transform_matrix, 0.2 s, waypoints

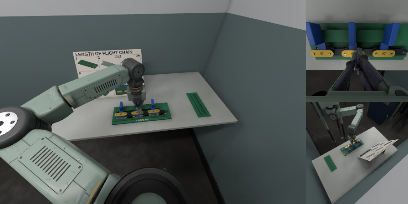R 646 36 68, 1 0 -100, 4 -100 0, 0. Base. Camera 237 -7 530, 70 -6 -71, -8 -100 0
matrix: 0.999 0.044 0.007 0.646 0.044 -0.999 -0.005 0.036 0.006 0.005 -1.000 0.068; gripper: 0.000
base: 0.000 0.000 0.000

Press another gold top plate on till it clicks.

matrix: 0.999 0.044 0.004 0.646 0.044 -0.999 -0.001 0.048 0.004 0.001 -1.000 0.056
